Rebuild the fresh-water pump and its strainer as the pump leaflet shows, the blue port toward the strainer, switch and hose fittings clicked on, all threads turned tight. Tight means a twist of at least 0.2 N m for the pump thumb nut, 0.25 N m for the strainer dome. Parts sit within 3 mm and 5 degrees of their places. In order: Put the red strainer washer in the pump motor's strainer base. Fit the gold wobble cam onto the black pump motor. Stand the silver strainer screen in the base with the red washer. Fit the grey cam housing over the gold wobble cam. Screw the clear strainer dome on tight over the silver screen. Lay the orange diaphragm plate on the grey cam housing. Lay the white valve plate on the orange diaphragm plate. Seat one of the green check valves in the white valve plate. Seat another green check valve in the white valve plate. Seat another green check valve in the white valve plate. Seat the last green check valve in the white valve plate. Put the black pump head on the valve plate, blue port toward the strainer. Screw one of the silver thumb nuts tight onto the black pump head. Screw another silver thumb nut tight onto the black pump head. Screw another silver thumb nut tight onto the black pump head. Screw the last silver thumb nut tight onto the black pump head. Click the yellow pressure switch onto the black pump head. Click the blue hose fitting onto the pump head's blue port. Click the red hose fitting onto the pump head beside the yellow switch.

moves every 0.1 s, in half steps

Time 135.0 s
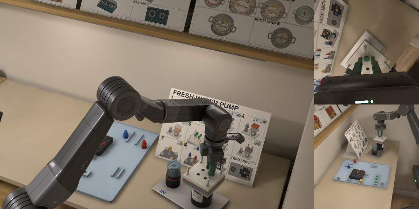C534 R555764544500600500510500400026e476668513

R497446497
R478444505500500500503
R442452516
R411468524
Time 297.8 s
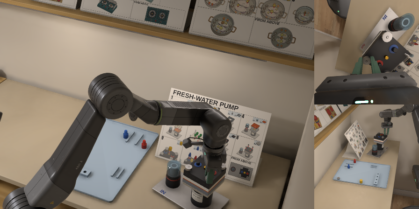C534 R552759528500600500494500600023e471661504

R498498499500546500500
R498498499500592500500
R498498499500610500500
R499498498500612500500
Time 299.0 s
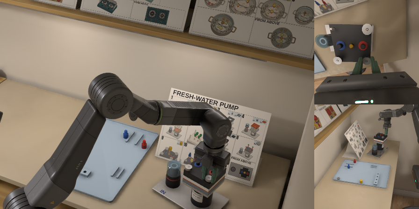C534 R552759528500600500577500436023e471661504

R497498497500612500500
R496498499500612500500
R496498499500612500500
R496498499500612500500
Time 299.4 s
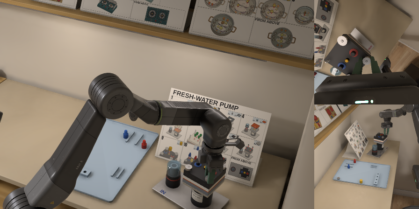C534 R552760528500600500505500400023e471661504

R496498499500612500500
R496498499500612500500
R496498499500612500500
R496498499500612500500
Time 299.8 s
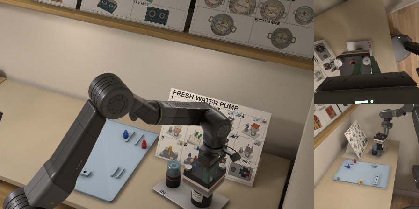C534 R552760528500600500429500429023e472661504

R496498499500614500500
R496498499500614500500
R496498501500612500500
R496498501500612500500
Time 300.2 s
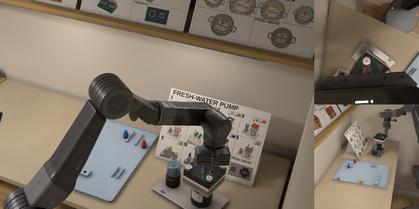C534 R552760528500600500400500506023e472661504

R496498501500612500500
R498498501500604500510
R498498499500566500500
hold
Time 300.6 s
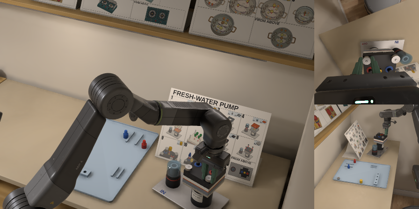C534 R552760528499600500421500561027e472661504

R498498499501504498500
hold
R496498499500500500500
R498498499500492500500
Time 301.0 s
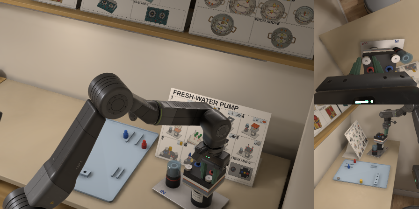C534 R552760528500600500421500561033e471661504

R498498499500454500500
R498498499500412500500
R496498499500392500500
R497498497500388500500
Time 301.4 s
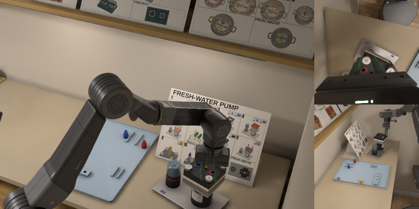C534 R552760528500600500400500502033e471661504

R499498498500388500500
R498498499500388500500
R498498499500388500500
R496498499500388500500
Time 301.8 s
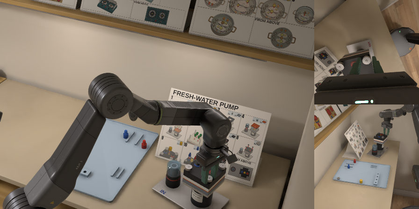C534 R552760528500600500431500427033e472661504

R497498497500388500500
R498498499500388500500
R498498499500388500500
R498498499500388500500
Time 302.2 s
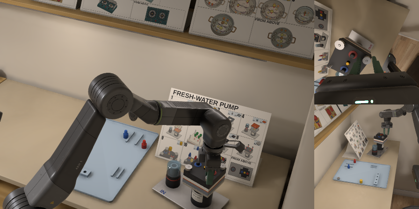C534 R552760528500600500508500400033e471661504

R497498497500388500500
R497498497500388500500
R498498499500388500500
R498498499500388500500
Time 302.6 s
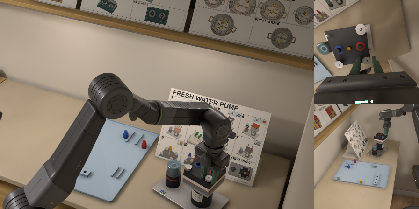C534 R552759528500600500579500439033e471661504

R498498499500388500500
R496498499500388500500
R496498499500388500500
R498498499500390500500
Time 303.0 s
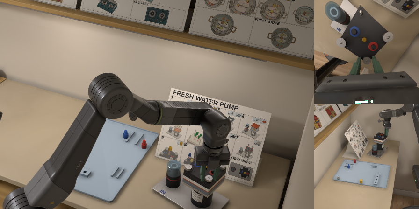C534 R552759528500600500598500517033e471661504

R499498498500390500500
R499500498500388500500
R498498499500388500500
R498498499502388501500
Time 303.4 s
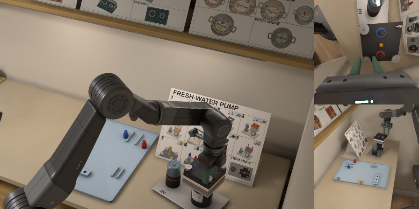C534 R552759528499600500554501584033e472661504

R496498499502388501500
R497498497501396498467
R498498499501432498500
R498498499500472500500
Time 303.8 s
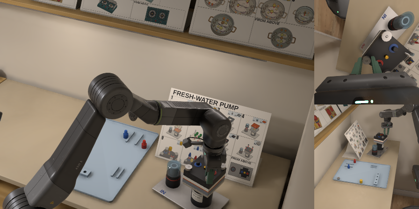C534 R552760528500600500495500600024e471661504

hold
hold
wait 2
R498498499500546500500
R498498499500592500500
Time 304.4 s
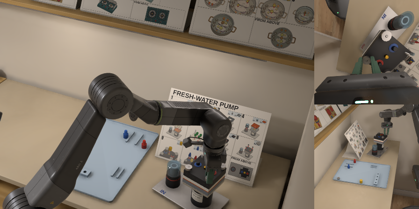C534 R552760528500600500507500600023e472661504

R498498499500610500500
R498498499500612500500
R498498499500614500500
R498498499500612500500
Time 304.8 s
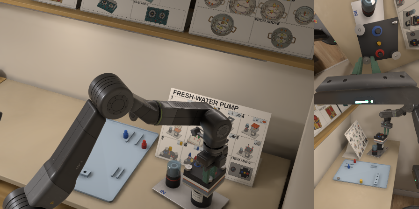C534 R552760528500600500578500562023e472661504

R496500499500612500500
R496500499500612500500
R496500499500612500500
R496500499498612499500
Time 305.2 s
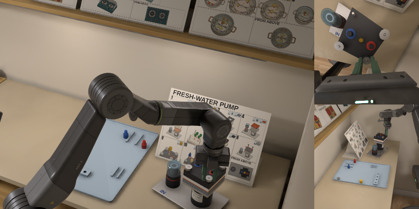C534 R552760528500600501599500484023e471661504

R496500499500612500500
R496500499500612500500
R496500499500612500500
R496500499499614502500
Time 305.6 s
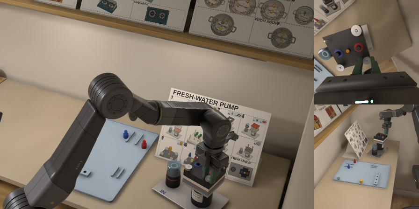C534 R552760528500600500554500416023e471661504

R496500499500614500500
R496500499500612500500
R496500499500612500500
R496500499502612501500
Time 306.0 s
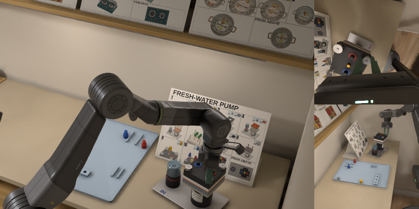C534 R552760528500600500474500404023e471661504

R496500499502612501500
R496500499500612500500
R496500499500612500500
R496500499500608500500
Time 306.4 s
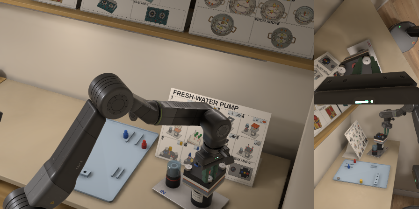C534 R552760528500600500411500455023e472661504

R496500499500590500500
R496500499500570500500
R496500499500560500500
R496500499500554500500
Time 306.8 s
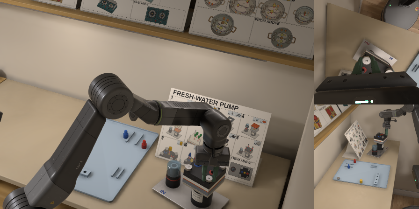C534 R552760528500600500400500509023e472661504

R496500499500536500500
hold
hold
hold
R496500499500504500512
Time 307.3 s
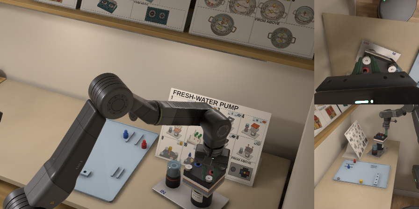C534 R552760528500600500403500523023e471661504

hold
hold
hold
hold
hold
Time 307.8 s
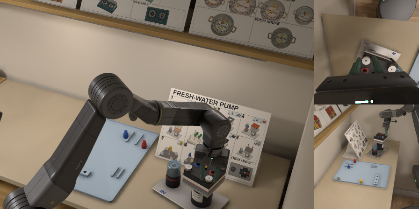C534 R552760528500600500403500524035e472661504

R499490498
R499480498
R487470511500496500503
R469464533500490500500
